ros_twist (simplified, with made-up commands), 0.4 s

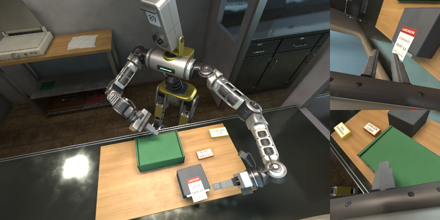R 456 123 1066, -7 76 -65, 100 8 0, 0. L 556 457 1079, 54 -74 -41, -38 22 -90, 26. Base. Camera 767 376 1731, -54 -33 -78, -48 88 -4

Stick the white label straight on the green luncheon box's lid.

right_twist: {linear: {x: 0.000, y: 0.000, z: 0.000}, angular: {x: 0.00, y: 0.00, z: 0.00}}
right_gripper: {position: 0.000}
left_twist: {linear: {x: 0.004, y: 0.038, z: -0.132}, angular: {x: 0.14, y: -0.30, z: 0.08}}
left_gripper: {position: 0.026}
cmd_vel: {linear: {x: 0.000, y: 0.000}, angular: {z: 0.000}}
